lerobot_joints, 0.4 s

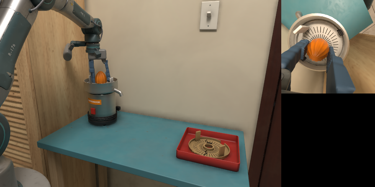R joints -2 32 77 0 71 -24, 651 18 215, 0 0 -100, -44 90 -1, 55. Torso joints 43. Camera -249 -461 439, 92 26 -28, 27 -96 0
{"j1.pos": -1.8, "j2.pos": 32.3, "j3.pos": 76.8, "j4.pos": -0.3, "j5.pos": 70.5, "j6.pos": -23.9, "grip.pos": 61, "t1.pos": 42.9}

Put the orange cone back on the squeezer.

{"j1.pos": -1.9, "j2.pos": 31.7, "j3.pos": 77.8, "j4.pos": 0.0, "j5.pos": 69.9, "j6.pos": -24.6, "grip.pos": 74, "t1.pos": 42.9}
